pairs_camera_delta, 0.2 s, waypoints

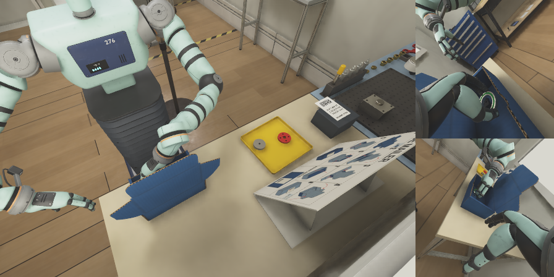R -380 196 571, 4 58 81, 100 -9 2, 81, tips 12 -11 103, 18 89 104, 3 90 105. L -176 130 681, 4 58 82, 84 -46 28, 38, tips 12 -13 104, 18 -63 105, 3 -66 105. Base. Camera 1463, -4 -58 -81

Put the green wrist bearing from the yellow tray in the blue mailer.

R: position x=+0 y=+0 z=+0 rotation rx=-0.5 ry=+0.0 rz=-0.5 thumb thumb_x=+0 thumb_y=+1 thumb_z=+0 index index_x=+0 index_y=+0 index_z=+0 middle middle_x=+0 middle_y=+0 middle_z=+0 | L: position x=-1 y=+22 z=+29 rotation rx=-0.4 ry=-0.1 rz=+0.1 grip=-14 thumb thumb_x=+1 thumb_y=-21 thumb_z=-5 index index_x=-1 index_y=+13 index_z=-3 middle middle_x=+0 middle_y=+8 middle_z=-2 | base forward=+0 left=+0 turn_left=+0.0
